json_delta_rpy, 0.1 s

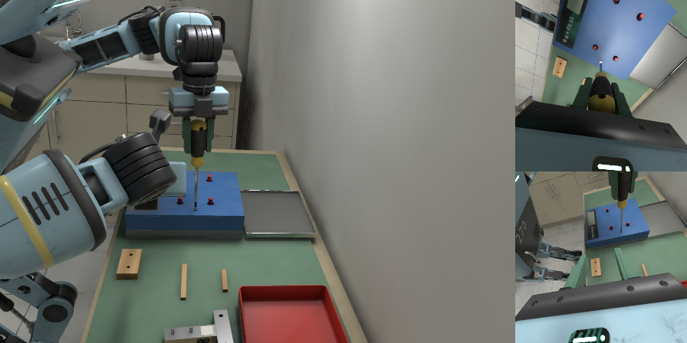R 409 -262 1037, 0 83 -56, 100 0 1, 48. L 487 -81 1036, 1 -1 -100, 97 23 1, 33. Base. Camera 463 -920 1393, 17 89 -43, 99 -14 9

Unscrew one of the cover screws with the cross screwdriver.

{"left": {"position": {"x": 0.3, "y": 0.2, "z": 0.4}, "rotation": {"roll": -0.1, "pitch": -0.1, "yaw": -12.3}, "grip": 0.00}}
